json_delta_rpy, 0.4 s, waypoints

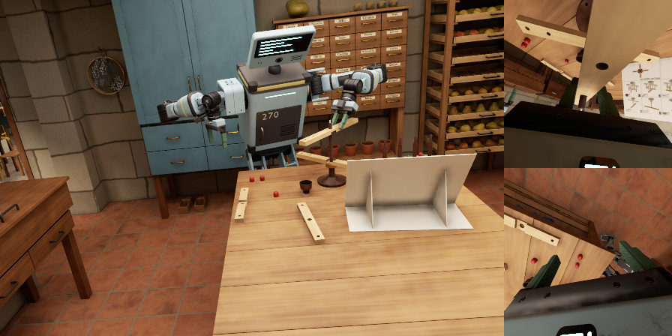R 313 -394 1027, 0 0 -100, -94 -34 0, 110. L 515 131 1059, 29 -58 -76, 89 45 -1, 36. Base. Camera 2060 -695 1567, -90 23 -36, 29 95 -11

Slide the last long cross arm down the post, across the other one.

{"right": {"position": {"x": 0.1, "y": 0.0, "z": 0.6}, "rotation": {"roll": 0.0, "pitch": -0.1, "yaw": 0.0}}, "left": {"position": {"x": 0.3, "y": 1.0, "z": -93.5}, "rotation": {"roll": -0.2, "pitch": -0.1, "yaw": 0.0}, "grip": 0.24}, "base": {"forward": 0.0, "left": -0.1, "turn_left": 0.0}}
